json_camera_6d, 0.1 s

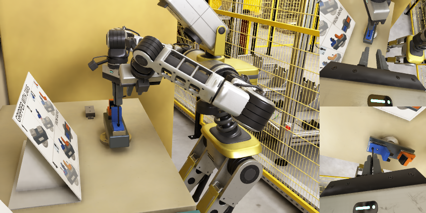R -142 -19 1221, -3 93 36, -68 -28 68, 4. L -75 -46 1064, -22 42 88, 96 -8 28, 22. Base. Camera 611, 3 -93 -36
{"right": {"position": [-0.142, -0.019, 1.221], "rotation": [-0.736, 0.223, -0.640, -0.677, -0.279, 0.682], "gripper": 0.004}, "left": {"position": [-0.075, -0.046, 1.064], "rotation": [-0.191, -0.904, 0.383, 0.956, -0.082, 0.283], "gripper": 0.022}, "base": [0.000, 0.000, 0.000]}

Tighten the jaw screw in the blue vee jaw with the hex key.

{"right": {"position": [-0.141, -0.017, 1.221], "rotation": [-0.468, 0.303, -0.830, -0.883, -0.188, 0.429], "gripper": 0.000}, "left": {"position": [-0.074, -0.046, 1.064], "rotation": [-0.191, -0.904, 0.383, 0.956, -0.082, 0.283], "gripper": 0.022}, "base": [0.000, 0.000, 0.000]}
